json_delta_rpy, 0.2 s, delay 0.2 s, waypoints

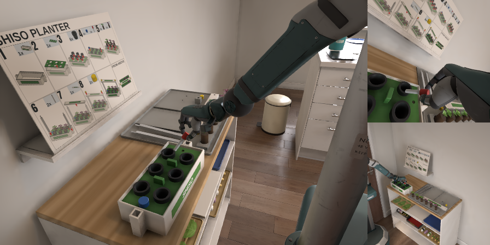R 185 568 1012, 1 31 -95, 32 90 30, 6, tips 16 32 124, 15 61 125, 6 44 66. Base. Camera -370 222 1438, 73 46 -51, 52 -85 -4

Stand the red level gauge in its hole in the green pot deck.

{"arm": {"position": {"x": 4.7, "y": 10.9, "z": 2.5}, "rotation": {"roll": -8.9, "pitch": -17.0, "yaw": 17.0}, "grip": 0.00, "thumb": {"thumb_x": 0.2, "thumb_y": 3.3, "thumb_z": -0.9}, "index": {"index_x": 0.4, "index_y": -3.4, "index_z": -0.9}, "middle": {"middle_x": -0.1, "middle_y": 0.1, "middle_z": 0.3}}}
